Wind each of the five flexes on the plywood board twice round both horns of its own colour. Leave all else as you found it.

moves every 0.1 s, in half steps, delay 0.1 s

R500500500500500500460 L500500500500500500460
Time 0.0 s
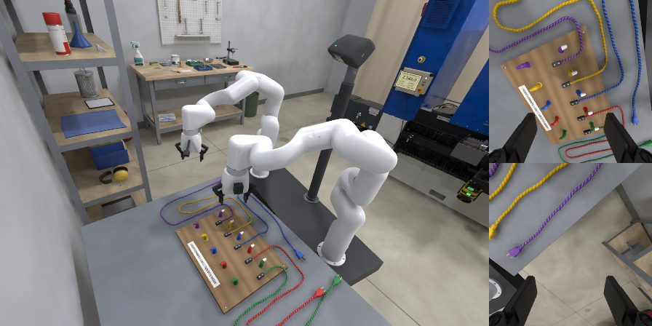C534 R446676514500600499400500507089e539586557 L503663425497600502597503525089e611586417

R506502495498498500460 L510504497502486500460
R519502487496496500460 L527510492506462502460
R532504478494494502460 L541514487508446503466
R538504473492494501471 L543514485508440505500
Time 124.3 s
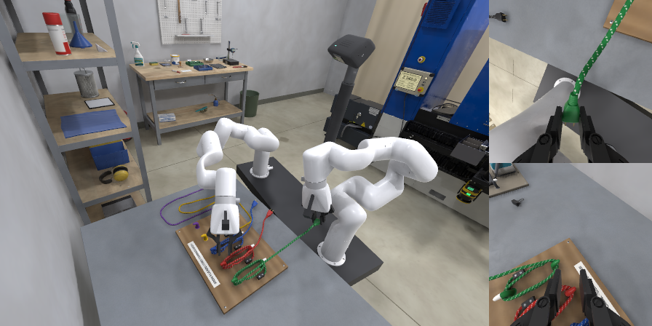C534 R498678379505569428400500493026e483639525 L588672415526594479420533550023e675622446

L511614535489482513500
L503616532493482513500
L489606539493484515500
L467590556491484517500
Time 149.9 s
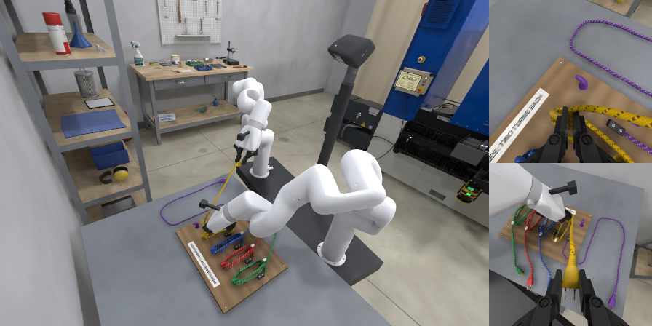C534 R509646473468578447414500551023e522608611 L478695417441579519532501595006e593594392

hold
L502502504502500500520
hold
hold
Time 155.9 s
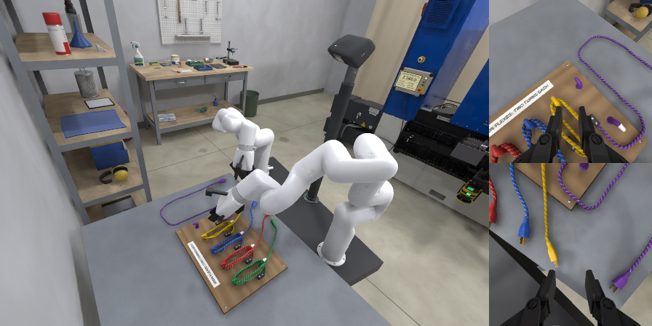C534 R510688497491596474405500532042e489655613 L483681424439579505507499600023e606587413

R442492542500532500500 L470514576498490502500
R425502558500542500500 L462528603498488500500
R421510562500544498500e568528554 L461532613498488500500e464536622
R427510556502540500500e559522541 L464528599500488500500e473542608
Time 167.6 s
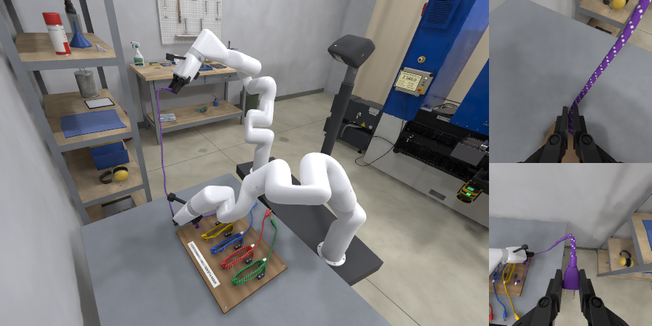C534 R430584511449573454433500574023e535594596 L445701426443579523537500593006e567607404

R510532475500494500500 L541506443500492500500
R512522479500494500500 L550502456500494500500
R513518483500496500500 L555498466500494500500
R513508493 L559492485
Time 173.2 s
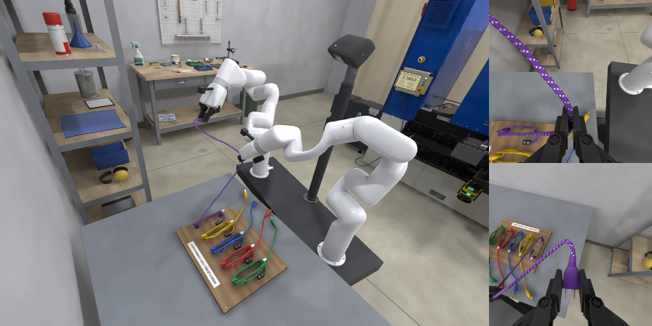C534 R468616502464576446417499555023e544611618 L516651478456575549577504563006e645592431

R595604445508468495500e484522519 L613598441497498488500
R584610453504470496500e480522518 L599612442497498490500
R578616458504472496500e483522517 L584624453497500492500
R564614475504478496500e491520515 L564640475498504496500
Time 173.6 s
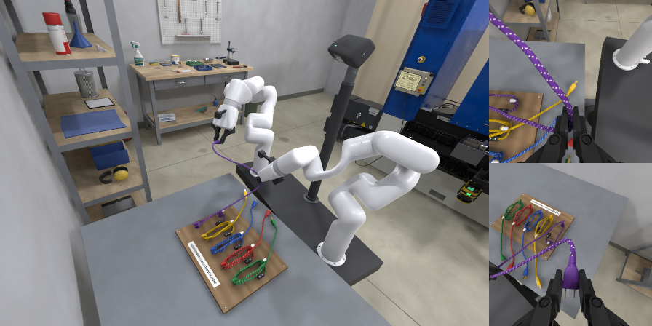C534 R486639493478580444407500537023e541615622 L537673467460579547576500564006e662601428

R547602494504486496500 L540648505500508498500e427450482
R516576523504500498500 L504626545500512500500
R484548551506514496500 L469582590498514500500
R453514566504526498500 L432536623500514500500
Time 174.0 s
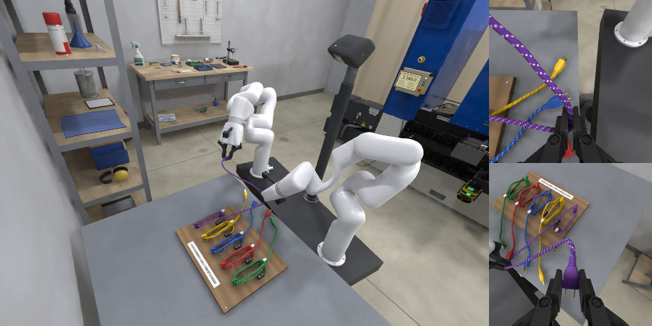C534 R491655496480582446406500535023e545620625 L539698474464579550581500558006e637589427

R432492571502532498500 L407512631500510500500
R417478562498534502500e549496492 L388498617
R406470551494534505500e540480481 L374488600502498500500e327534484
R399466538489532509500e524470476 L359484579502494500500e386538519
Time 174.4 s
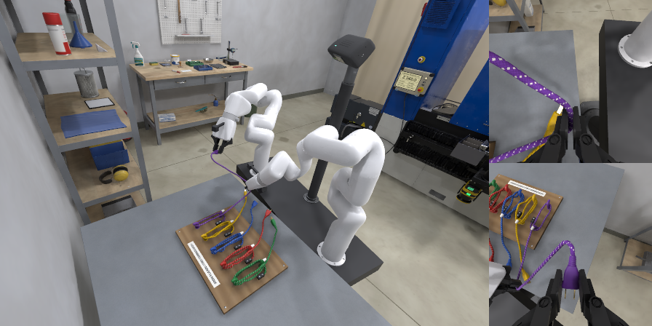C534 R475652508468581451417500555023e554620624 L517699496467580551584500555006e595590423

R394462526485526513500e506464472 L349480554502490502500e428536542
R389448511485522513500 L341462531504486504500
R390434497489516509500 L352452498502482502500
R399410486493512507500 L368420471502482502500
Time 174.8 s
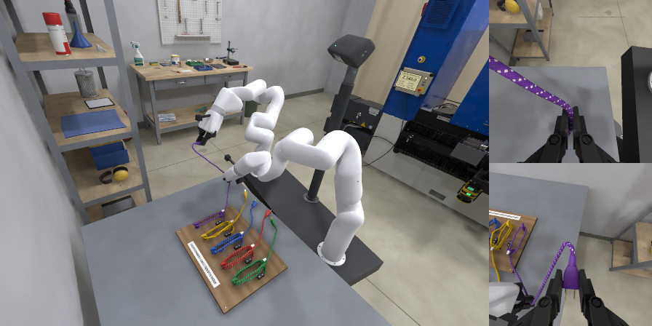C534 R452642511455575451426501567023e551610618 L488694503462579548578500562006e584596431

R417400481 L400394444500482502500
R443392481498504504500e461462461 L430374422502482502500
R469390487e475472468 L449370406502482502500
R495400488500500502500e484482479 L459386386502480502500
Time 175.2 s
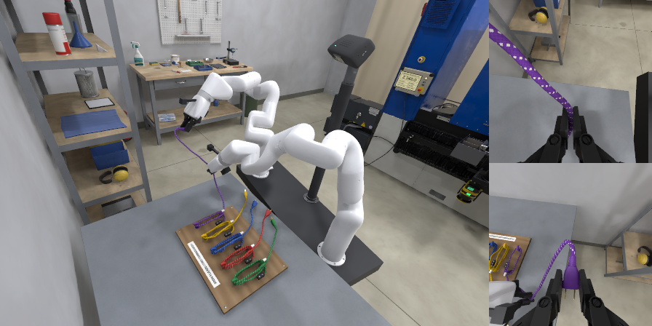C534 R440621508452573451429500570023e542603610 L472671488456578543570500572006e589592427

R515416485502496500500e487488485 L466402373504478504500
R530440474502490498500e489492489 L465426363504476504500
R537464463500486500500 L455456356502472504500
R536500451500484500500 L439494361500472500500
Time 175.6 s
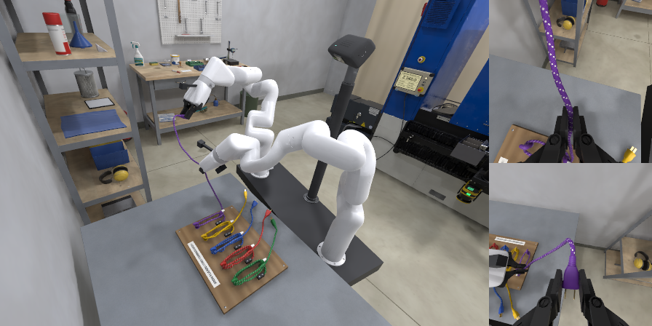C534 R444607503455573449425500566023e539601608 L465656461447577536556500583006e596589421

R535532441500484500500 L426538376498476498500
R529562434500482500500 L416576391498480496500
R524592430498482500500e481496492 L422602403498482498500
R521606435498484500500e483494491 L435614416498484500500
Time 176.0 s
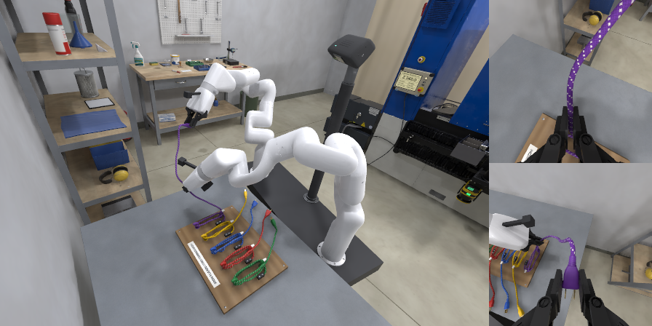C534 R451619490462573444417500556023e536600607 L450669438445579528543499590006e582595420

R522616446498486500500e483494489 L451622438498488502500
R522610456498488502500e485494489 L461622457498490502500
R525596466498490502500e487494487 L475610468
R531574468498490500500e489494487 L490590469500494502500
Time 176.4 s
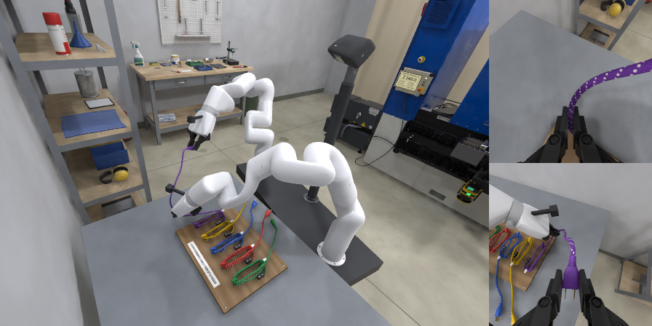C534 R455640480466573440413500549023e532599604 L442694429444579524538499593006e568605418

R541560465498486500500e487494487 L510562453500492502500e481516486
R551542464498484500500 L527534442498490502500
R557526466500484500500 L541516437498490502500
R558508475500486500500 L551504444498492502500
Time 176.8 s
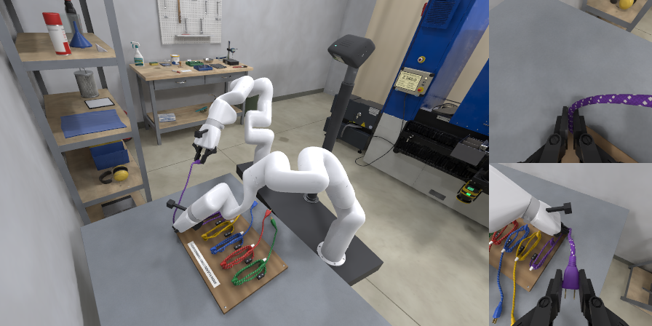C534 R465650473473573437408500540023e530598602 L447702420442579521533499594006e567606414

R564496481500486500500 L560500457498494500500
R567488493500486500500 L566494473
R568482505500486500500 L569486492
R565476519500488500500 L563476511498502498500
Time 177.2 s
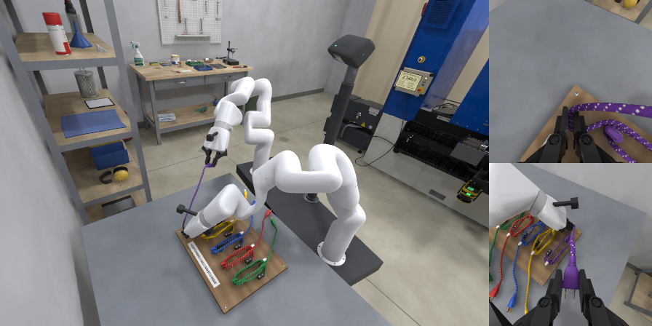C534 R479649471479573435405500530023e530601606 L459700416440578519530500595006e576599411

R560474531502490498500 L552468526498506498500
R553474538504494498500 L543468540500508498500
R544480548508496497500e522542546 L538476553500512496500
R536486553510500497500 L527490560500512496500
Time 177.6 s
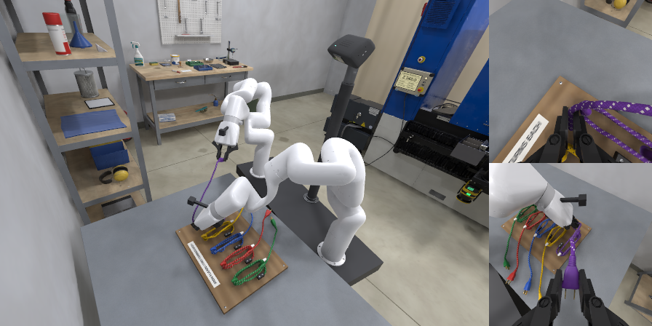C534 R489644479483575436403500526023e533610617 L467694423442578522535500594006e584594414

R526492554512502497500 L505502563498512498500
R517496543510502497500 L494510554500510498500
R506496525506502496500 L495508534
R501496508 L501504518502504498500
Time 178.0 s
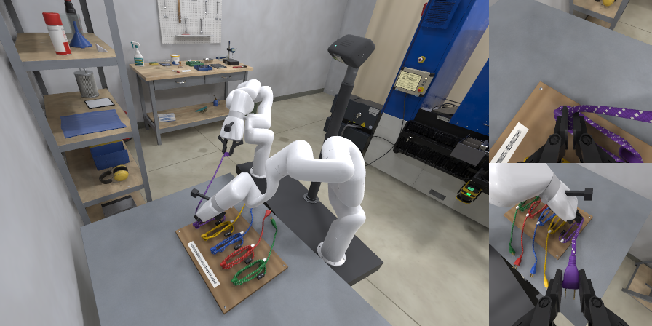C534 R493643487483580442404500527023e537615622 L466694431443579524540501592006e583594415

R500496502500500500500
hold
hold
L500500500500500500500
hold
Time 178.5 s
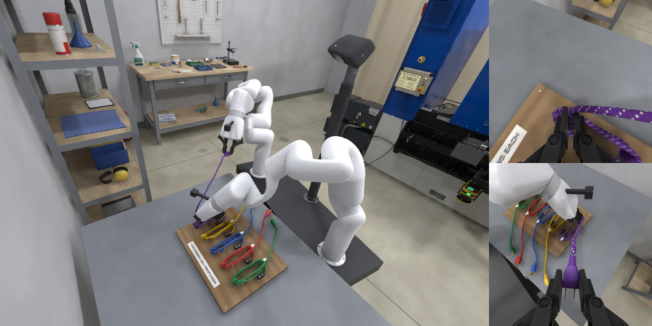C534 R493643488483580442404500527023e537615622 L466694432443579525541501591006e583594415

hold
hold
L500500500500500500500
hold
hold
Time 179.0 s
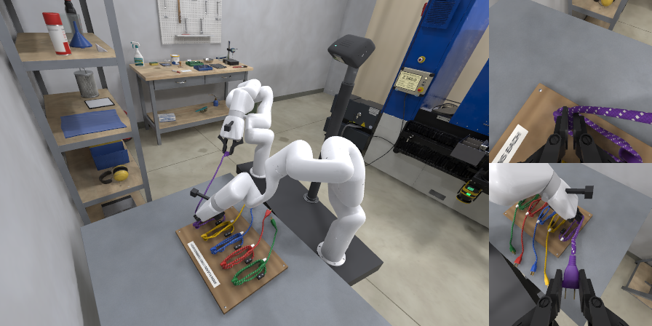C534 R493643487483580442404500527023e537615622 L466694431443578524541502591006e583594415

hold
hold
L500502502500500500520
hold
hold
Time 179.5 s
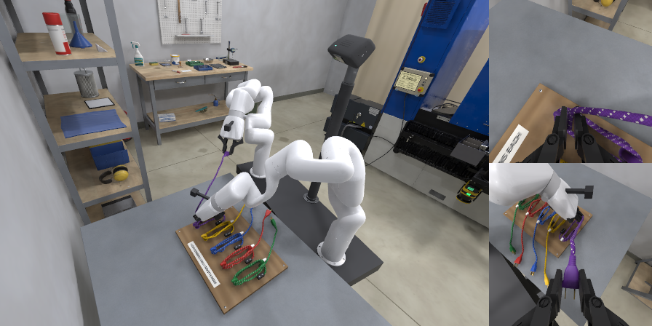C534 R493643488483580442404500527023e537615622 L466694431443578524541502591023e583594415

hold
L508494501502500498500
L524490502
L538480497502502498500
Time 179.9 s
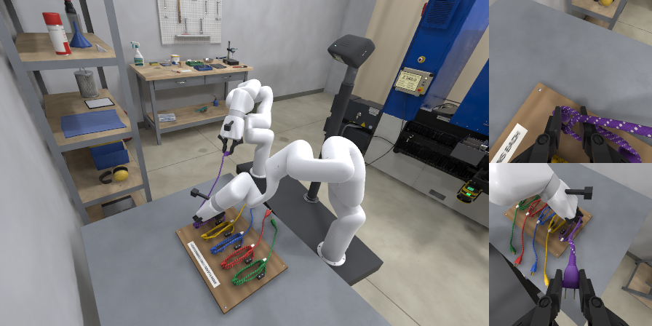C534 R493643488483580442404500527023e537615622 L468693431443579525541501591026e585593415

L547476490
R516500503502500500500 L550464476500500500500
R539500511504500498500 L553454470500498500500
R567504513506498498500 L542448453500494500500
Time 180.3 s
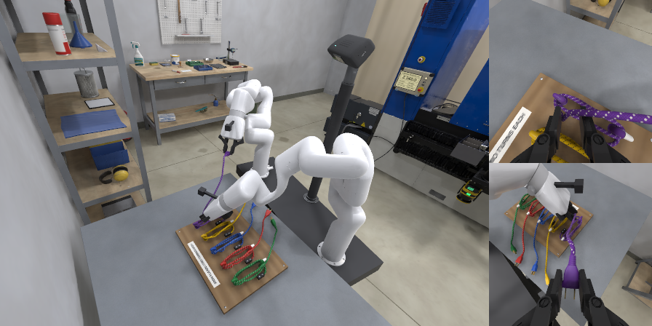C534 R497643489484580443404500527023e537617623 L478686428443578525541500591026e597589416

R585512511510498497500 L518444427502486500500
R596528500512498497500e502504502 L503440418502482502500
R595546488512498497500e499490492 L491432413502482502500
R590562475512496495500 L491436413502482502500
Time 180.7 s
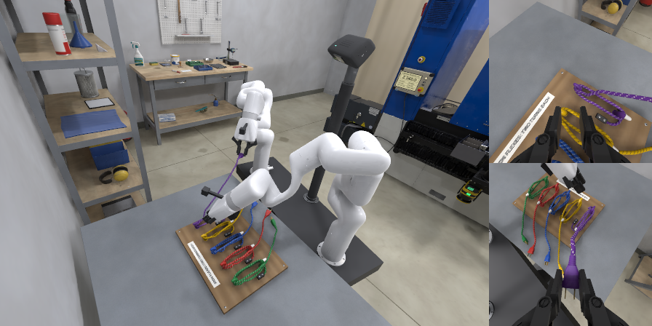C534 R515648489485585449404499527023e538618624 L479674413440577520531500595026e606587415

R585564465510496495500 L489432411502480504500
R579564460510496497500 L493436415500482502500
R576572458510496497500 L489434415500482502500
R569580461510496497500 L491438415500482502500
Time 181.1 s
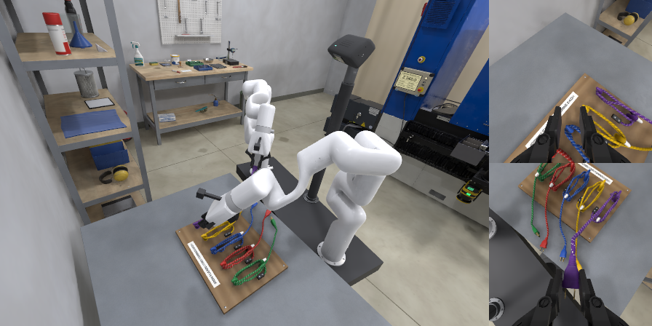C534 R531662481488589456403499525023e534607614 L477661395436576512518500598026e610586415

R558590473512496495500 L494446429502484504500
R543598489512496495500 L496462450500488502500
R521602508510498495500 L498482476
R501602532512498497500e509478469 L498496496
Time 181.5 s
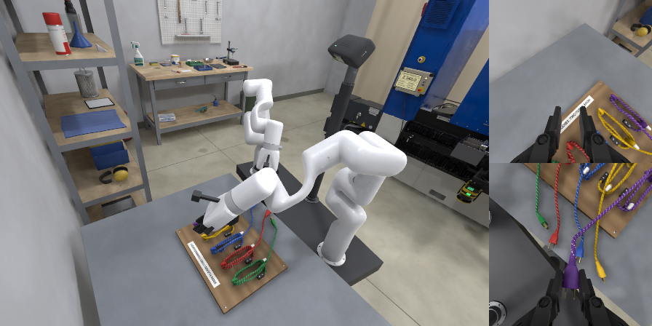C534 R541681478491593464403499523023e533597601 L476652384434575506510500600026e611586414

R480596553514498495500e509492489
R460568567516496495500e504512522
R442536578516496495500e503538558
R432504577514498497500e512556579
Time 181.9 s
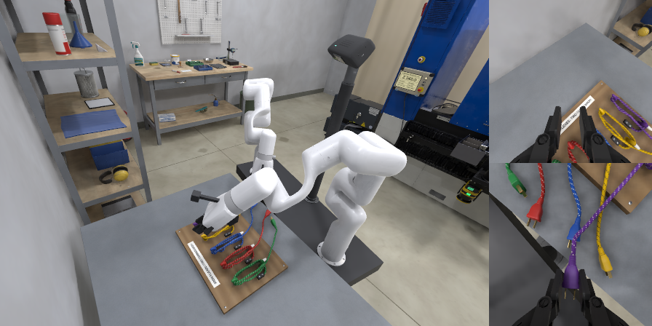C534 R533696491494596474402500521023e535599605 L476653384434575506510500600026e611586414

R420492576514498497500e524558576
R410492567512498497500e532544551
R403500556512498497500e533514517
R410520541e525484486
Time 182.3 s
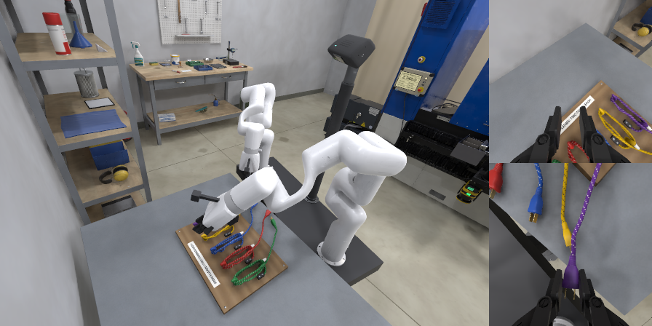C534 R516695504498598481402501519023e541608616 L476653384434575506510500600026e611586414

R430546524e512458457
R457562511
R476556504500500504500
R486538503e487476465
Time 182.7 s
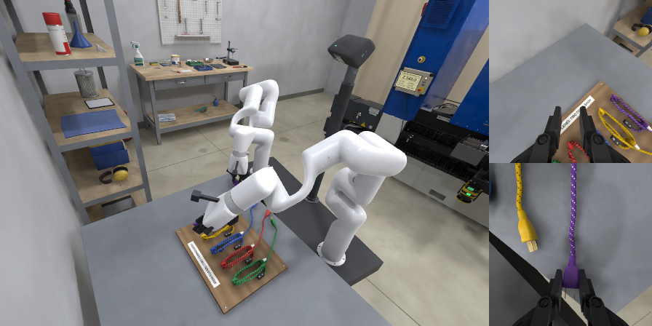C534 R506705507497598483402501519023e541600606 L476653384434575506510500600026e611586414

hold
R498506500500500500518
hold
hold
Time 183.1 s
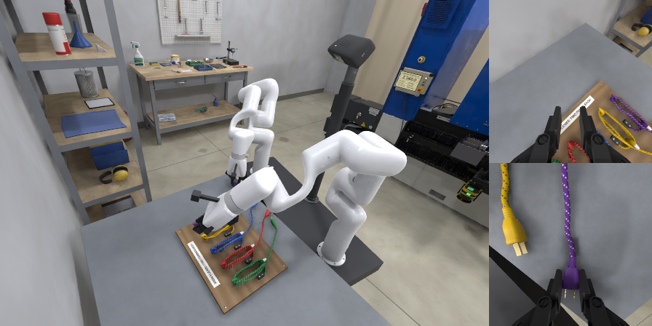C534 R505708507497598482402501518033e540599604 L476653384434575506510500600026e611586414

hold
R498498500
hold
R498484500
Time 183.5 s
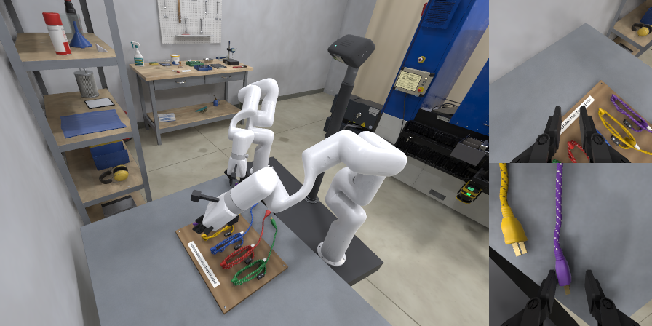C534 R505707507497598482402500518042e540599604 L476653384434575506510500600026e611586414

R498460500
R494430498498502502500
R492408499498504502500e515554559
R478396498494508502500e516548549
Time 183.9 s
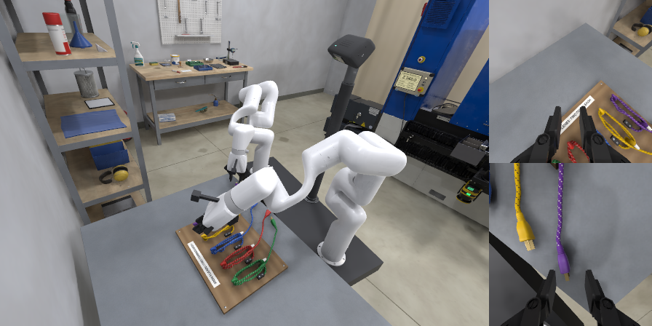C534 R504695507496598481402499520042e542607615 L476653384434575506510500600026e611586414

R460396501490510501500e513536533
R438404501488510503540e511518517 L500500500500500500540
R422416500488512505540 L500500500500500500540
R414424501488512505540 L500500500500500500540
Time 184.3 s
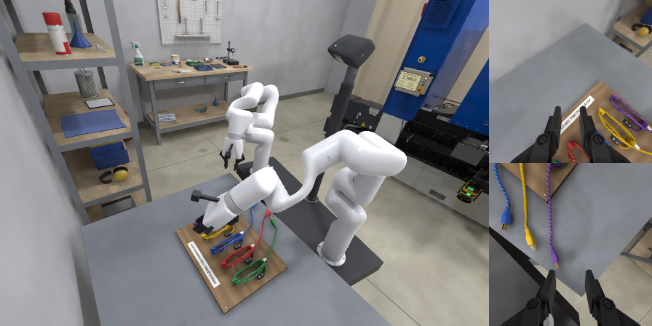C534 R493675507491596473404499527053e545612620 L477653384434575506510500600036e611586414

R411428503488512505536 L500500500500500500540
R417434503490512505500 L500500500500500500536
R430446500492510505500e495482484
R452462500494506505500
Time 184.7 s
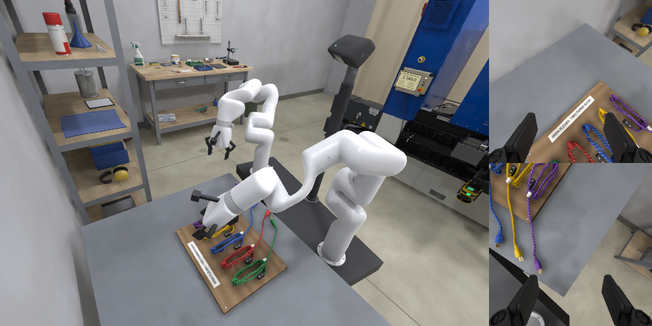C534 R476662508486593467406498535089e543610618 L476653384434575506510500600089e611586414

R476480500
hold
R500500498500500500500
hold
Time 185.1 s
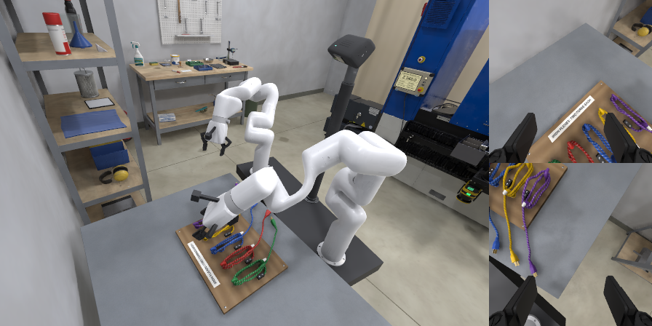C534 R473660508485593466407498536089e543609617 L476653384434575506510500600089e611586414

hold
hold
hold
hold
L500502502
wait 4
